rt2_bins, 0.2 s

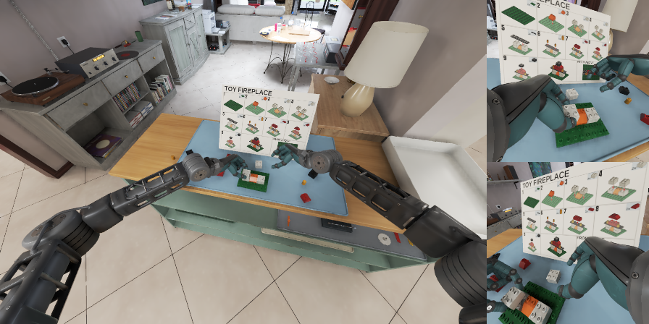R 694 -20 77, -10 67 -73, 99 13 -1, 31, tips 15 15 124, 15 79 125, 6 44 74, -10 40 66. L 620 91 55, -1 -69 -72, -100 1 0, 14, tips 15 -27 124, 15 -67 125, 7 -44 63, -10 -43 56. Base. Camera 234 16 617, 61 13 -78, 21 -98 0

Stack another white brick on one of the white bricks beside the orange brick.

0 128 128 128 128 128 128 172 128 128 128 128 128 128 128 128 128 128 128 128 129 127 126 128 128 128 255 128 128 128 128 128 128 128 128 128 128 128 128 128 128 128
